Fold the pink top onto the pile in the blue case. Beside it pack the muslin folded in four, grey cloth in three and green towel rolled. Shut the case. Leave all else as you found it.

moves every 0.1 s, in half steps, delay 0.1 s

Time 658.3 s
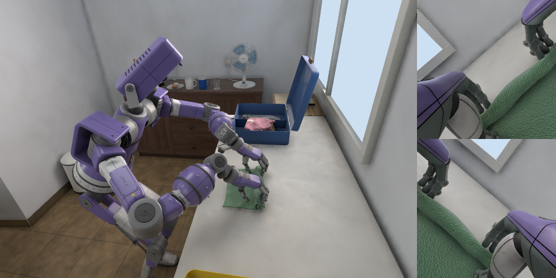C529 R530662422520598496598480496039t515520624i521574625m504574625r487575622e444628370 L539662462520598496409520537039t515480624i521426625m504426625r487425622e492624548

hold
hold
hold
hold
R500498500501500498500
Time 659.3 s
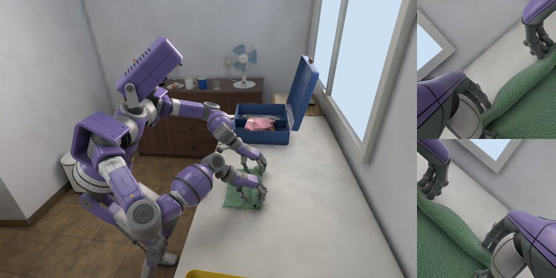C529 R529662422520598496598480496039t515520624i521574625m504574625r487575622e444628370 L538662462519598496409519537040t515481624i521426625m504426625r487425622e492624548

R506494500504500526500 L507494498505500525500
R507492498505500531500 L508492496506500529500
R507492498506500533500 L508492496507500531500
R507492498508500534500 L507490498508500534500
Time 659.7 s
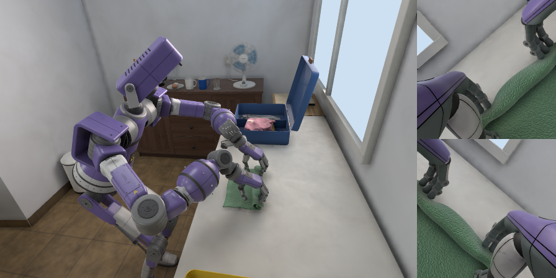C529 R530661422504600499600496496039t515520624i521574625m504574625r487575622e449625372 L538661462504600499408504538040t515481624i521426625m504426625r487425622e493621545

R509492499508500534500 L507492498508500534500
R509492499506500533500 L509494499506500533500
R507494498506500533500e535474528 L509494499507500531500
R506494500507500531500 L507492498507500531500
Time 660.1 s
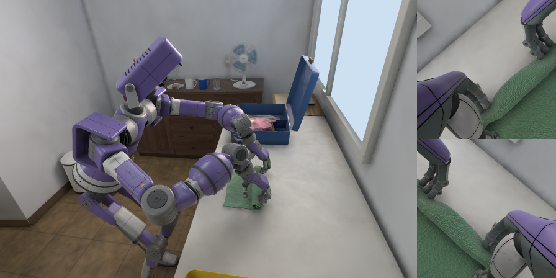C529 R530659422477597505597524497039t515520624i521574625m504574625r487575622e458619378 L539659462477597505410477538040t515481624i521426625m504426625r487425622e497617536

R506494500506500527500 L505494497506500527500
L503498499503500516500
hold
R498500499500500500500
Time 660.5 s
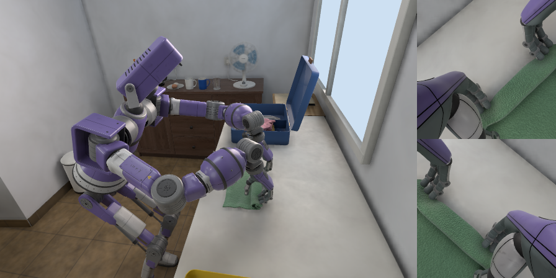C529 R531658422462592508592538498039t515520624i521574625m504574625r487575622e462617382 L539658461462592508415462537040t515481624i521426625m504426625r487425622e498615531

hold
hold
hold
R503502497499500502500t500501500i500498500m500499500r500498500 L502500501499500502500t500498500i500502500m500501500r500502500
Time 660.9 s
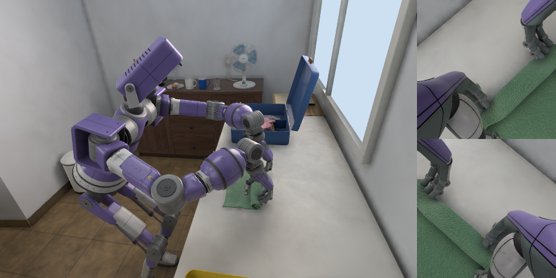C529 R531658422462592508592539498039t515520624i521574625m504574625r487575622e462617382 L539658462462592508415462537040t515481624i521426625m504426625r487425622e498615531

R508502496501500504500t500507500i500493500m500493500r500493500 L506500500501498504500t500492500i500507500m500507500r500508500
R509502499503500505500t500511500i500488500m500489500r500488500 L509500499502498507500t500488500i500512500m500511500r500513500
R506502500503500505500t500508500i500492500m500492500r500493500 L507502498502500507500t500497500i500503500m500502500r500505500
R507502498502500507500t501508498i500495498m500498499r500495500 L507502498502500507500t501490497i500505498m500502499r500505500
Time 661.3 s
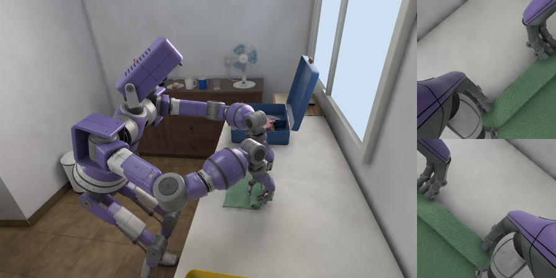C529 R532658422459591509591541498023t515528624i521565626m504566625r487565622e463616384 L540658462459591509416459536022t515472624i521435626m504434625r487435622e499614529

R507502498501500509500t500499500i500498500m500499500 L507502498502500507500t500499500i500503500m500502500
R509502499501500509500t500501501i500498501m500497501r500498500 L507502498501500509500t500498501m500504501
R507502498501500511500i500499501m500497501 L507502498501500511500t500500501i500502501m500504501
R507502498502500513500t500507499i500496499m500498500r500496500 L508502500503500511500t501492498i500505499m500503499r500504500
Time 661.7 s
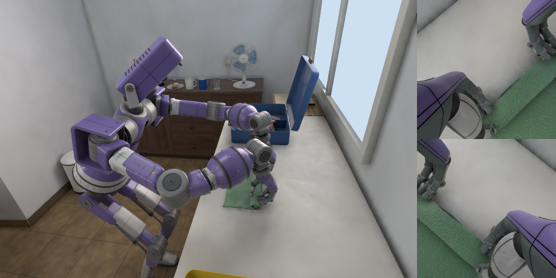C529 R533659421452587510588548499016t515531624i521562626m504562626r487562622e466615388 L542659461453587510419452535017t515469624i521438625m504437626r487438622e499613524

R507502498503500511500t500501500i500500499r500499500 L506502500503500509500t502479493i499512496m500506497r500505500
R504502499500500494500i500501500 L503502499499500496500t500501500i500499500m500501500r500499499e500494506
R497502501495500477500r500502500 L498502499496500478500
R491502501491500468500 L493500502493500469500
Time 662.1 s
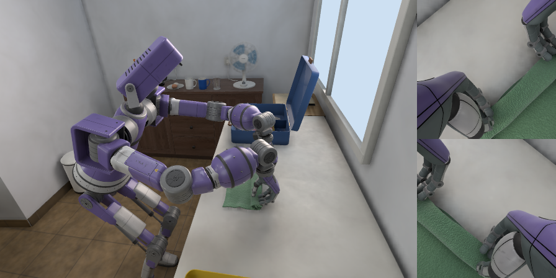C529 R534659421455589510589545499014t515532624i521562625m504561625r487561622e465615387 L543659461455589510418455535009t516463623i521440625m504439625r487439621e499613525

R491502501492500466500 L492502504492500466500
R494502500492500464500 L493502502492500464500
R494504500492500464500 L494504500492500464500
R493504502492500464500 L491504501492500464500
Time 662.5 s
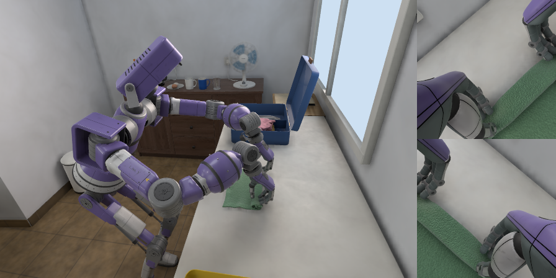C529 R533660421479598504598521497015t515532624i521562625m504561625r487562622e458620379 L542660461479598505410479537014t515467624i521438625m504439625r487438621e497616536

R493504502494500465500e463514465 L493504502492500464500
R493504502494500467500 L493504502492500466500
R493504502493500469500 L494504500492500470500
R495502503496500480500 L496504501495500482500
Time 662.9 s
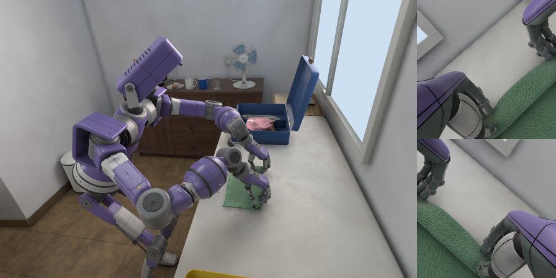C529 R533661421504600499600496496015t515532624i521562625m504561625r487562622e450623372 L541660461504600499407504537014t515467624i521438625m504439625r487438621e494620543

L498502499498500493500
L500502500e501494503
Lt499501501
hold
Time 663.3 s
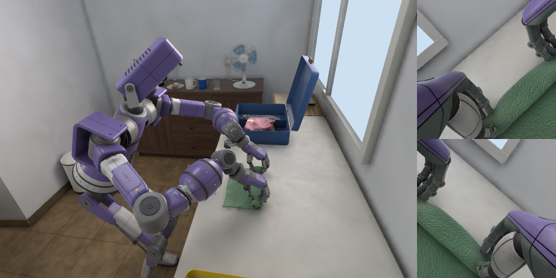C529 R533661421507600498600493496015t515532624i521562625m504561625r487562622e449624372 L541661461507600498408507537014t515468624i521438625m504439625r487438621e494620544

hold
hold
R500500500499500491500t500495500i500504500m500505500r500504500 L500500500499502489500t500505500i500496500m500495500r500496500
R497500501496500480500t500488500i500510500m500510500r500510500 L498498499496502480500t500512500i500490500m500490500r500490500
R496500501495500475500t500484499i500512500m500512500r500510500 L496498501495500477500t501516499i500488500m500488500r500489500
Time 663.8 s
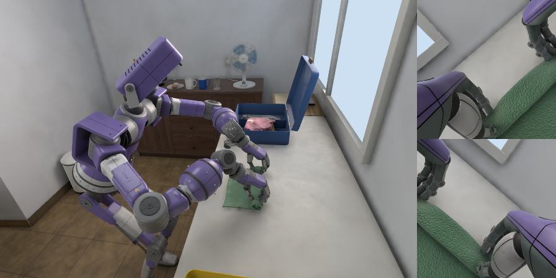C529 R533661421509600498600491496017t515531624i521563625m504563625r487563622e449624372 L542661461510600498408510538017t515469625i521437625m504438625r487437621e494620545

R497500501496500480500t500486499r500508500 L497500501495500482500i500492500r500492500
R504500499499500496500t500494500 L504502499499500496500t500505500
R507502498501500509500t500501500 L509502499502500507500t500499500
R509500497502500513500t500504501 L509500497502500513500t500497500
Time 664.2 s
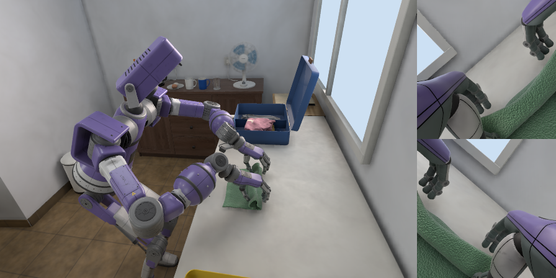C529 R533661421521598495598479496044t515515624i521574625m504574625r487574622e446627370 L542660461521598495410521538043t515484624i521426625m504426625r487426621e492622547

R509500499504500514500 L509500499504500514500
R508500500504500514500 L507500498502500513500
R507500498503500511500 L507500498503500511500
R507502498501500509500 L507502498503500511500
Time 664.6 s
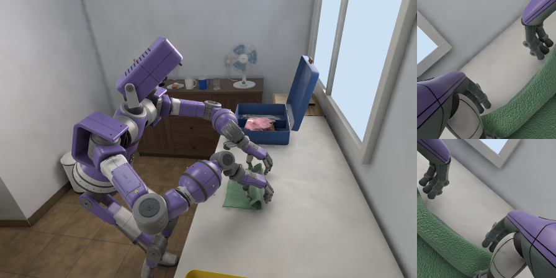C529 R535661421510599498599490496041t515519625i521574625m504575625r487575622e450624372 L543661461510599497408511538041t515482624i521426625m504426625r487425621e494620544

R507502498501500511500 L507502498503500511500
R507504498503500518500 L506504500503500516500
R507504498505500523500 L508504500505500523500
R506506500507500525500e526482518 L507506498506500527500e510482474
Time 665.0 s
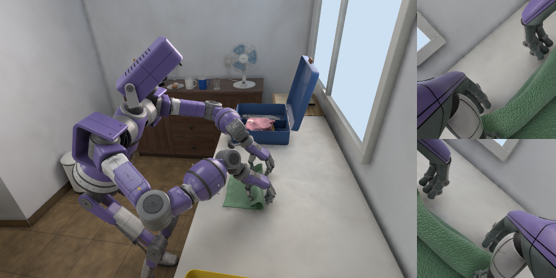C529 R536662420500600500600500496041t515519625i521574625m504575625r487575622e453623375 L544661461500600500408500538041t516482624i521426625m504426625r487425621e495619540

R506506500506500527500 L505508497506500527500t499499500
R504508499506500527500 L504508499505500525500
R504506499505500525500 L504508499505500525500
R503504499503500516500 L503504499503500516500
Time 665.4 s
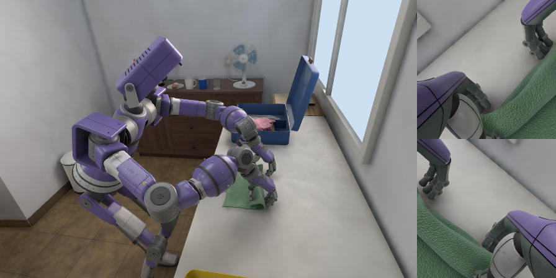C529 R536663421481598504598520496041t515519625i521574625m504575625r487575622e459620380 L545663460481598504409481538040t515481624i521426625m504426625r487425621e497616534

hold
hold
hold
Lt500500501
